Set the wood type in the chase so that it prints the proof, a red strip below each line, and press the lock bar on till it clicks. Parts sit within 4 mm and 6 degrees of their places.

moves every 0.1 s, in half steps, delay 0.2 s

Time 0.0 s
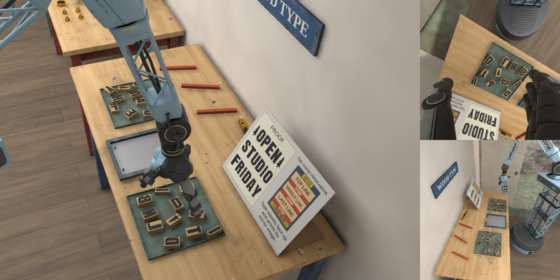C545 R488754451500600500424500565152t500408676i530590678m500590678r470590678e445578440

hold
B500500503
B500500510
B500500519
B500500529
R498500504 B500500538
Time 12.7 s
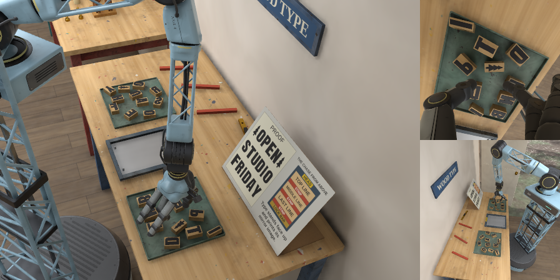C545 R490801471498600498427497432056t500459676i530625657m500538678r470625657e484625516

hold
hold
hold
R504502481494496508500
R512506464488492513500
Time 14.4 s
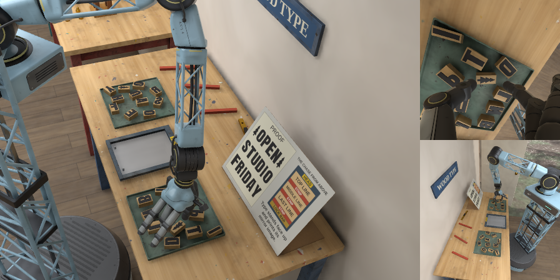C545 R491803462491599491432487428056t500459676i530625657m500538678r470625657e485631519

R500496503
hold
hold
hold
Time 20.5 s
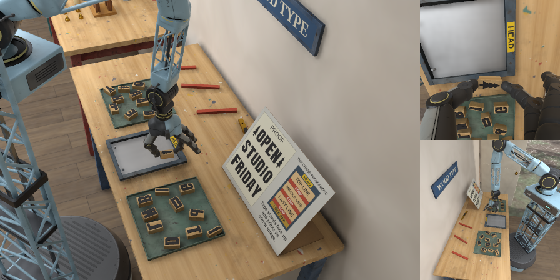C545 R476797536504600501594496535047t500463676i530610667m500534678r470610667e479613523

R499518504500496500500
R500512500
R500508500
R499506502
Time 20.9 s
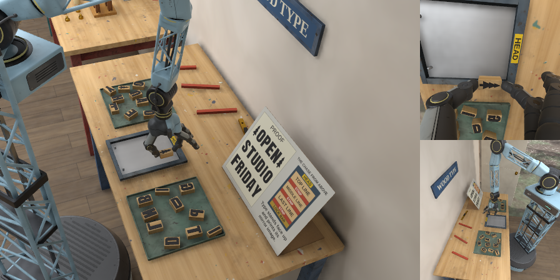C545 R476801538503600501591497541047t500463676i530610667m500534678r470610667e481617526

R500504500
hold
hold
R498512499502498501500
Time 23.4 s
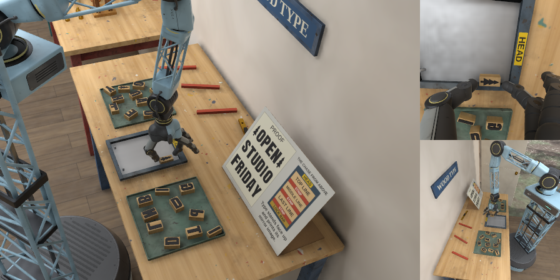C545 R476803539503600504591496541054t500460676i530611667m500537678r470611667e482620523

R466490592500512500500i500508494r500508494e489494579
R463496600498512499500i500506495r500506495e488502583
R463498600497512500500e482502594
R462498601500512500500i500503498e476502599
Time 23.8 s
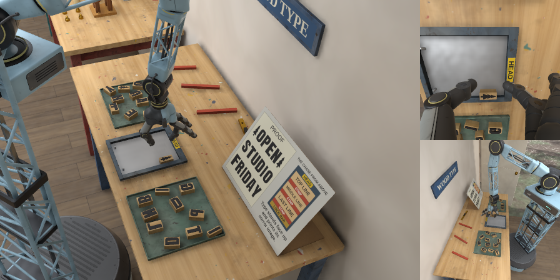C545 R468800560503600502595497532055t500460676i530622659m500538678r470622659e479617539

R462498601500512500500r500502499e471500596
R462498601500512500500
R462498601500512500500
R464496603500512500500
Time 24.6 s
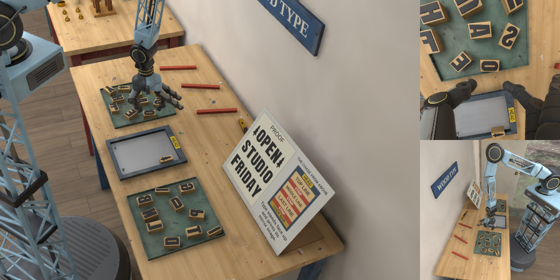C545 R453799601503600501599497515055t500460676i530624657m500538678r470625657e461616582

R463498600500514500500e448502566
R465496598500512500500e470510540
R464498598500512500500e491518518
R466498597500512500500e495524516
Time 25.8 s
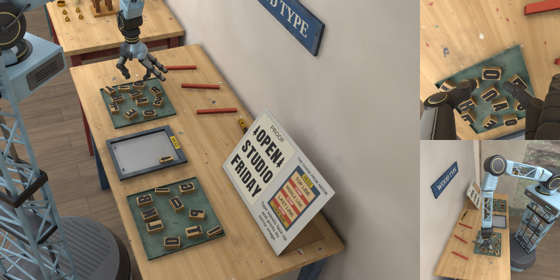C545 R434801650503600499600497493055t500460676i530624657m500538678r470625657e449627603

R501504498
hold
hold
R505510504500502500500
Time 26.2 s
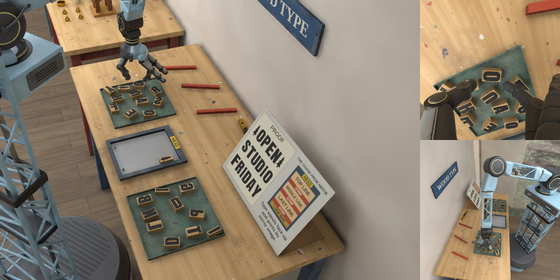C545 R435802650503600500600497493055t500460676i530624657m500538678r470625657e449628603

R511524508
R508534506500502500500
R503536502
R498532499
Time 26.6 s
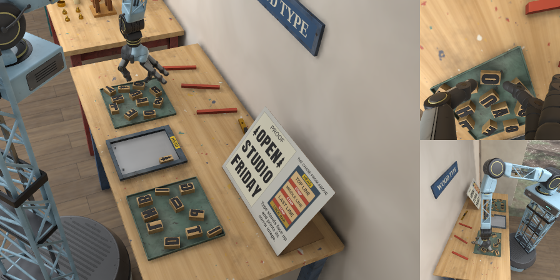C545 R436806651503600499600497492055t500460676i530624657m500538678r470625657e450633604

R500524500
R502514501
hold
hold
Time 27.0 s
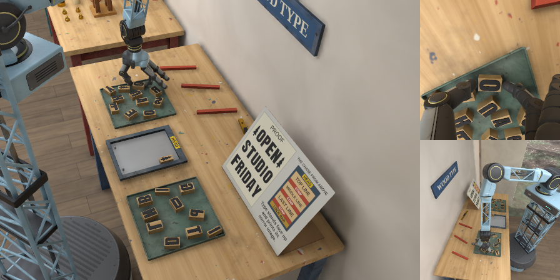C545 R436812651503600499600497492055t500460676i530624657m500538678r470625657e450637605

hold
Rt500504500m500496500
Rt500505500m500495500
Rt500505500m500495500
Rt500505500m500495500
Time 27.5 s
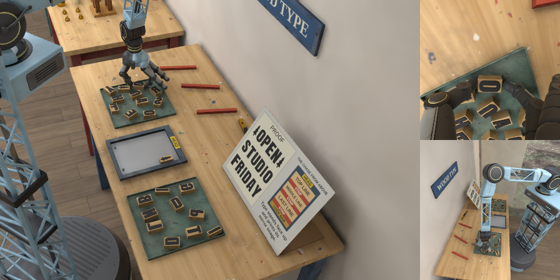C545 R436812651503600500600497492052t500461676i530624657m500537678r470625657e449637606

Rt500502499m500497499r500499501
Ri500498502r500497503
Ri500497503r500496504
Rt500501500i500496503
hold
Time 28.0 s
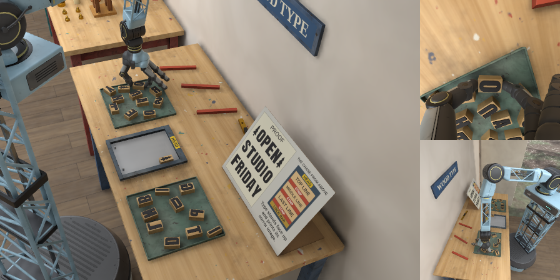C545 R436812651503600500600497492048t500463676i530622659m500535678r470622660e449637606

Ri500498502r500498501
Rt500502500i500496503
R500488500r500498502
R500468500i500498502r500496503
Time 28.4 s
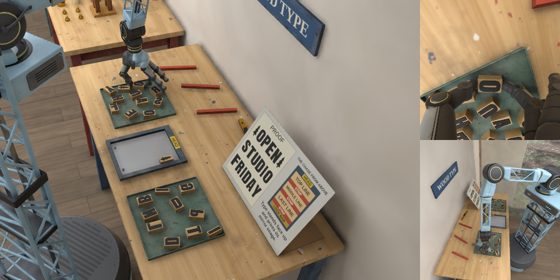C545 R436812651503600500600497492048t500463676i530619662m500534678r470619662e449637606

R502450491i500499501e500454487
R508440476500496500500r500500499e501440478
R517452450500492500500i500501499
R527476420500490500500i500501499r500508494
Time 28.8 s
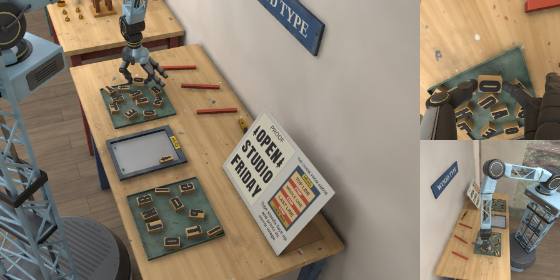C545 R437802649504600500600496493048t500463676i530616664m500534678r470612668e449628603

R535494399499488502500
R537498393499486502500i500499501
R535500392500484500500
R535498392500486500500
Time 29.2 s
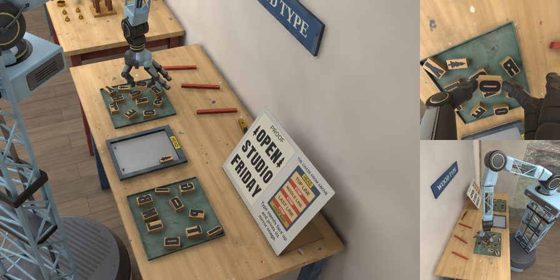C545 R444799629503600500600497502048t500463676i530617663m500534678r470619662e452620596

R535498392497486500500i500501499e546490437
R537500390497486500500e564498413
R537500390499486502500e564500403
R534498393500486500500i500499500e557500403
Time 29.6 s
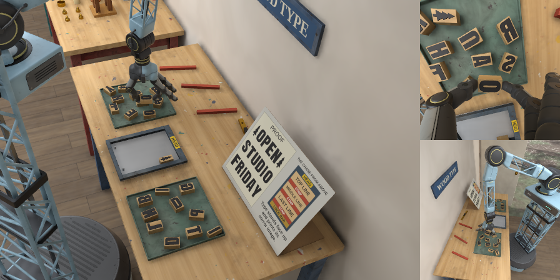C545 R452799606503600500599497513048t500463676i530617664m500534678r470619662e461617583

R534498393500486500500e550498403
R537498393500486500500
R538500391500486500500
R535498392499486502500
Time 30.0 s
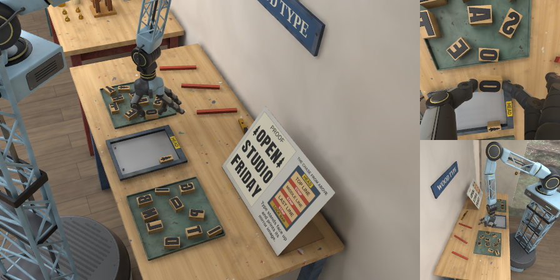C545 R460799583503600501597497524048t500463676i530616664m500534678r470619662e473617561

R536498395499486502500
R536498395500486500500
R535498399500488500500
R531498408500490500500
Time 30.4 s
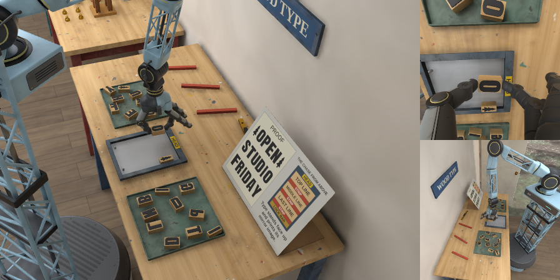C545 R468798560503600501594497535048t500463676i530616664m500534678r470619662e478616541

R522506437500492500500
R511516466
R505520484498498499500
R502516497
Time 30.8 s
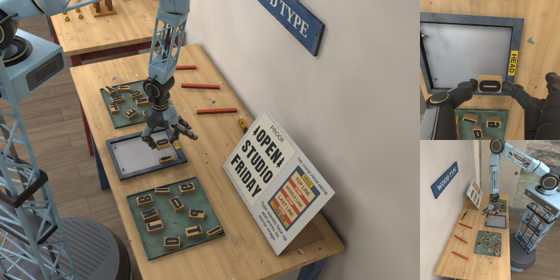C545 R473800545502600502591497540048t500463676i530616664m500534678r470619662e480616529

R500512500
R499508502
R500504500
R500502500
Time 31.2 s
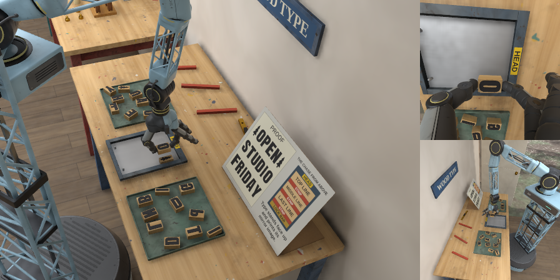C545 R473803545503600501591497541048t500463676i530616664m500534678r470619662e481620529

R500502500
hold
hold
hold
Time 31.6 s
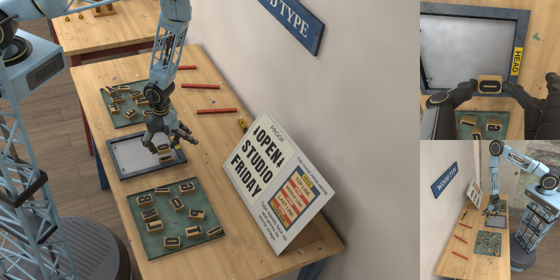C545 R473803545503600501591497541048t500463676i530616664m500534678r470619662e482620529

R500510500e503510502
R500522500497500500500e506522512
R500530500e508530513
R499532502e509534502
R501522498498500499500e508526493
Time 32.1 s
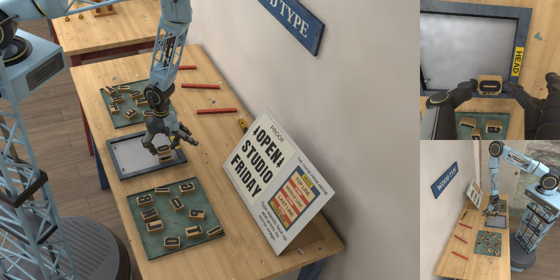C545 R473807545503600500591498541048t500463676i530616664m500534678r470619662e483624530

R501512496e505514494
R501504496e502506494
R500502497e501502496
R501500498e501500496
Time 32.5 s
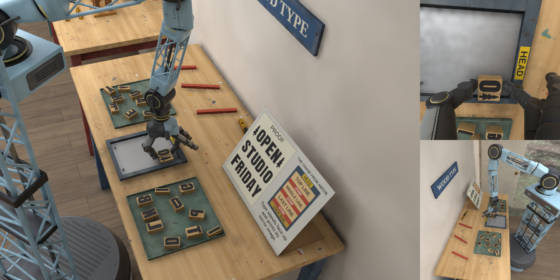C545 R473811544503600499591498541048t500463676i530616664m500534678r470619662e484628529

Re501500496
hold
hold
Rt500501500m500499500
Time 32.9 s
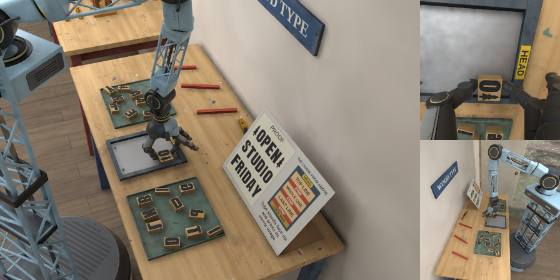C545 R473811544503600499591498541048t500463676i530616664m500534678r470619662e484628529

R500502500t500499500m500499500
R500500500m500501500
R500496500t500499500m500501500
R498478499t500499500m500502500
R501460496t500498500m500502500
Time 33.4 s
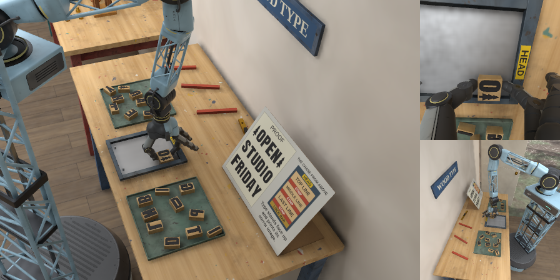C545 R474811544503600499591498541050t500462676i530616664m500535678r470619662e484628529

R509450482500504500500t500497500m500502500
R519452462502508501500i500504497m500502500r500503498
R533470432502514501500i500507495r500504496
R544488411500518500500i500507495r500504496
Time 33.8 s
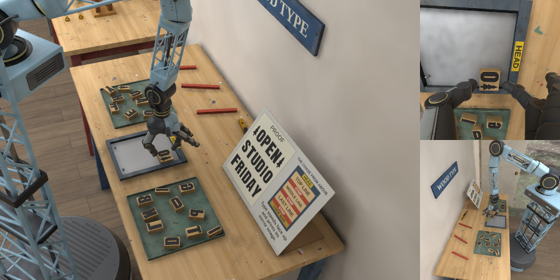C545 R476800538503600500593497537054t500460676i530618662m500537678r470620661e481618526

R548496401500518500500i500505496r500504496
R550496403502518501500r500503497
R549494400502520501500
R549494400501520498500i500502498r500503497
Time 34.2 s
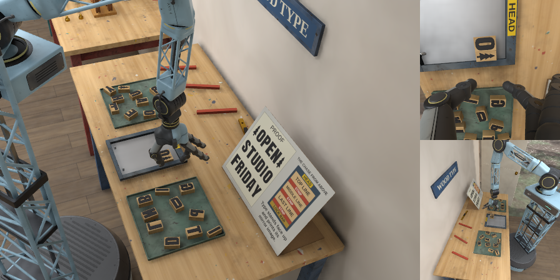C545 R485799520503600500597498526055t500459676i530623659m500538678r470619662e480615512

R548496401500520497500i500503497r500503497
R548498401500520500500r500503497
R548496401500520500500r500503497
R549496404501520498500i500504496r500504496
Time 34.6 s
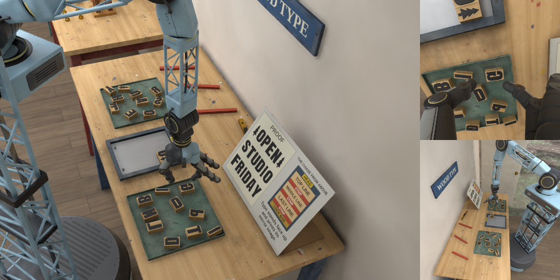C545 R496798498503600500599497511055t500459676i530622659m500538678r470617664e479615501

R543496412501518498500
R535498426498514499500r500506495
R523508455498508499500
R511518481
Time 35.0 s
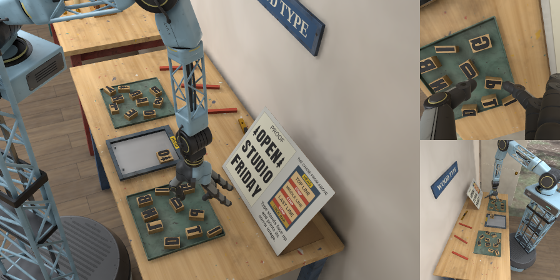C545 R505798479503600500600497498055t500459676i530622659m500538678r470616665e478617494

R503518492r500505496
R501512498r500505496
Rr500505496
R499502502r500505496
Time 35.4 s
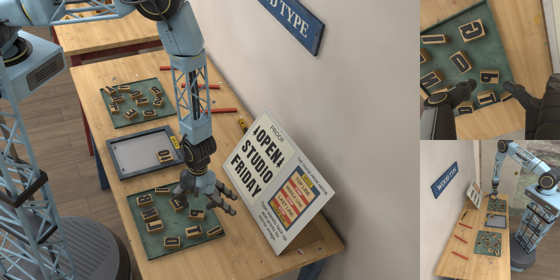C545 R507801476503600500600497496055t500459676i530622659m500538678r470620661e479620492

R498500499500502500500
hold
R499500502
Rr500502498
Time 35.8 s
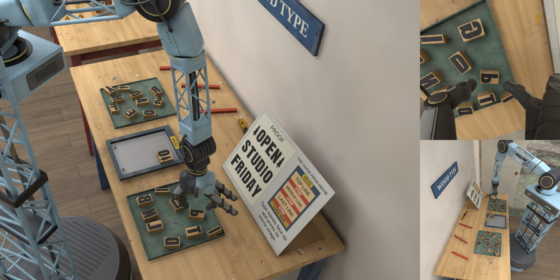C545 R507801476503600500600497496055t500459676i530622659m500538678r470623658e479621492

hold
hold
R501512498
R500526497500502500500r500503497
R498536499
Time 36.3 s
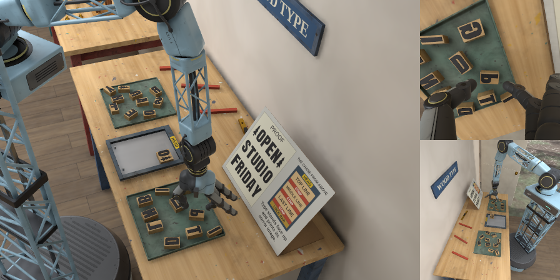C545 R507802476503600500600497496055t500459676i530622659m500538678r470623659e480621491

R501536498
R500530500
R499522502
R500512500
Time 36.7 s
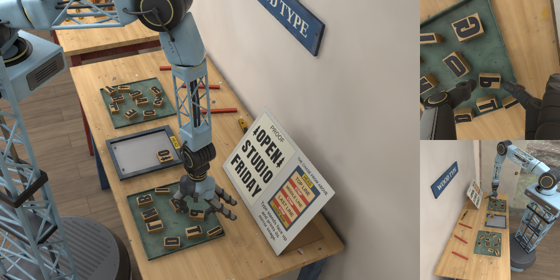C545 R507810476503600500600497495055t500459676i530622659m500538678r470622659e481628490

hold
hold
hold
Rt500504500i500503497m500497500r500502498
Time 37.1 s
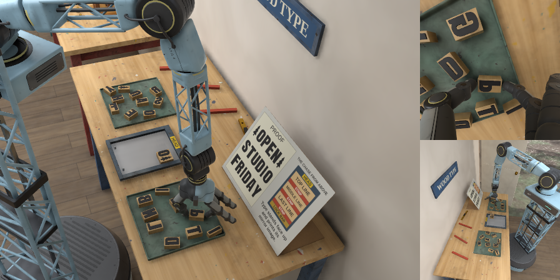C545 R507811476503600500600497495055t500459676i530622659m500538678r470622659e482630489

Rt500505500m500495500
Rt500505500
Rt500505500i500503497m500495500r500503497
Rt500502500m500498500
Ri500501499m500497499r500501499
Rt500501499i500500499r500500499
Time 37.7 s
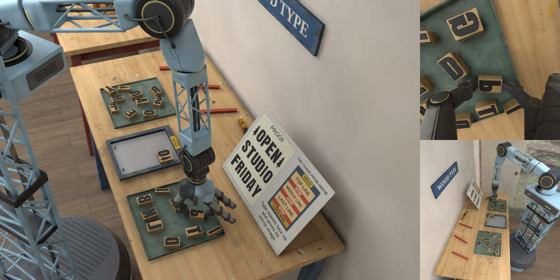C545 R507811476503600500600497495048t500463676i530620661m500535678r470621661e482630489

Ri500500499r500499500
Ri500501499
hold
hold
R500482500
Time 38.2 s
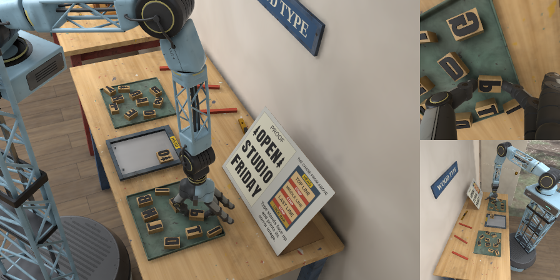C545 R507811476503600500600497495048t500463676i530616664m500534678r470615665e482630489

R499462502500502500500
R496444509500510500500e491448526
R489440522500522500500e490442537
R479460545500542500500e494454545
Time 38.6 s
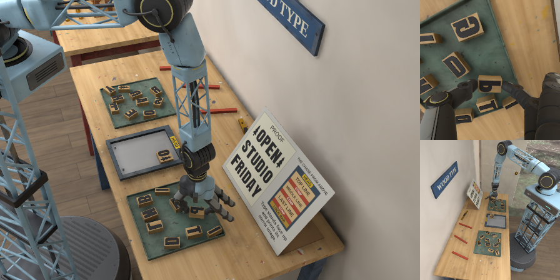C545 R507804477503600500600497492048t500463676i530616664m500534678r470614666e480623491

R470486565500562500500e502478554
R464498575500574500500e505488556
R462498579499578502500e503490552
R460498577499578502500e501492546
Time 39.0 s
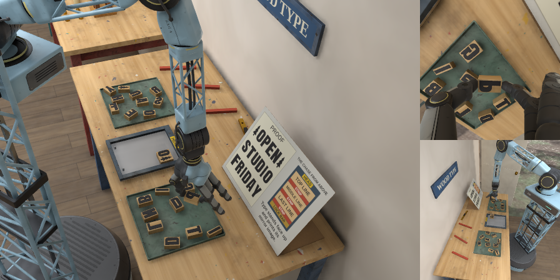C545 R501799489504600498587496451048t500463676i530617664m500534678r470614666e480617501

R459498582500582500500e499492534
R461498586500580500500e499494512
R462498579500578500500e498500476
R458498581502584501500e497508450
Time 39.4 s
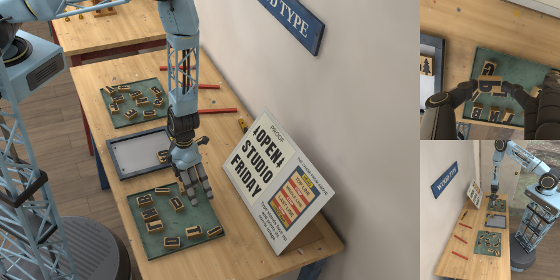C545 R492799507502600496541495409048t500463676i530617664m500534678r470614666e480615506

R460498580502580501500e498516446
R463498577502574501500e501520458
R464498575502572501500e503524470
R465500574500572500500e505528476
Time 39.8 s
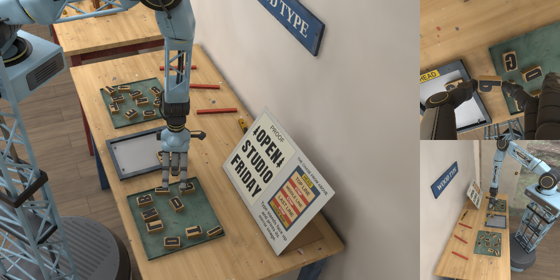C545 R484798522500600496489496401048t500463676i530617664m500534678r470614666e479617497

R465500571500572500500
R466498572500570500500
R465500571500570500500e509538482
R468500566501566498500e507548468
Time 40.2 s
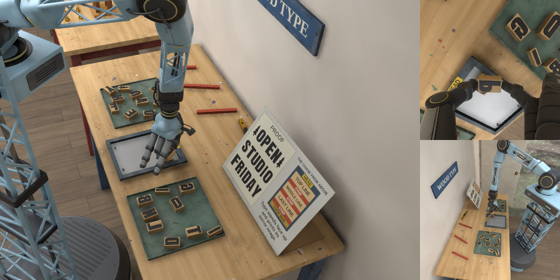C545 R476798540497600496434495425048t500463676i530617664m500534678r470614666e481623494

R472500559503560500500e505544476
R478504546502546501500e506538492
R488514526500526500500
R494520511
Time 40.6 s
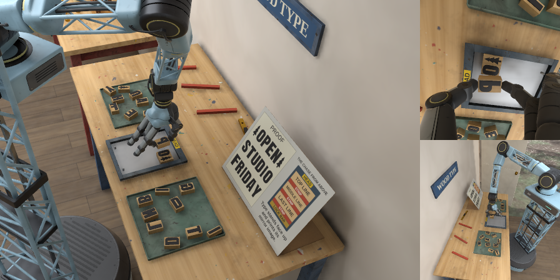C545 R471798551496600498411496455048t500463676i530617664m500534678r470614666e482632490

R498518499
R498512499
R500508500500500500500
R500504500
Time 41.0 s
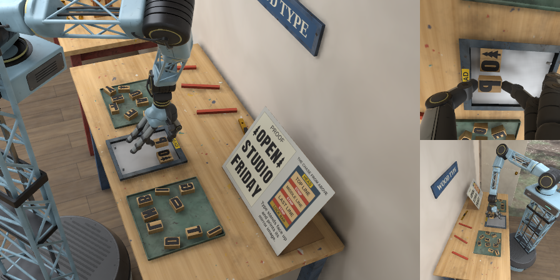C545 R470802552496600498409496458048t500463676i530617664m500534678r470614666e483636490

R500502500
R500502500
hold
hold
